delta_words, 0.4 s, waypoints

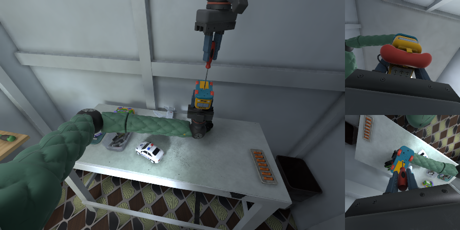R 121 140 465, 0 100 1, -86 0 -51, 22. L 123 293 489, 0 -100 0, -99 0 16, 57. Base. Head 9 39. Camera 690, 0 64 77, 100 0 0

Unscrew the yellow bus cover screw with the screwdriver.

R left 3 up 1 near 1 cw 54 close 22 L up 1 close 10 B500500500
